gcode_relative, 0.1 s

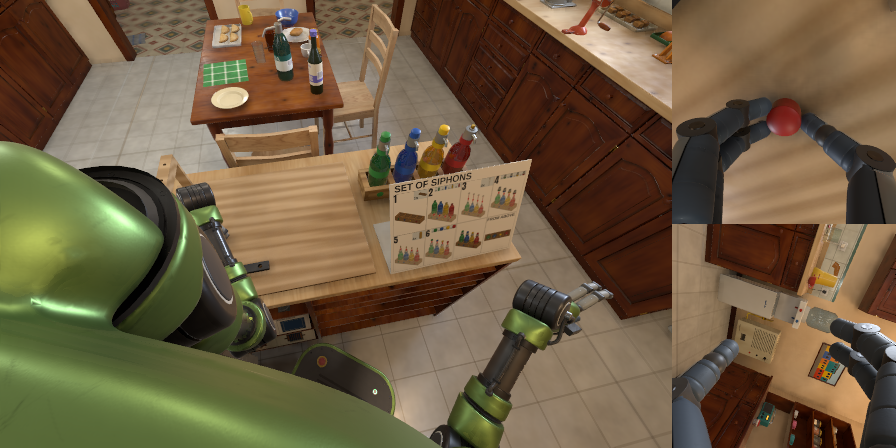R 512 -438 150, 64 -73 -24, 42 7 91, 80, tips 0 -49 145, 12 47 146, -12 48 146. L 295 577 30, 0 -11 -99, 0 99 -11, 24, tips 0 23 146, 12 -19 147, -12 -19 147. Base. Camera 94 32 786, 47 24 -85, 45 -89 0

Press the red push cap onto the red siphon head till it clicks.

T1 G91 G1 X0.0 Y0.0 Z0.0 A0.0 B0.0 C0.0 S80.4
T2 G91 G1 X0.0 Y0.0 Z0.0 A0.0 B0.0 C0.0 S5.4
T2 M100 (thumb) 0.0 -9.7 -5.0
T2 M100 (index) 0.0 7.1 -3.4
T2 M100 (middle) 0.0 7.2 -3.4
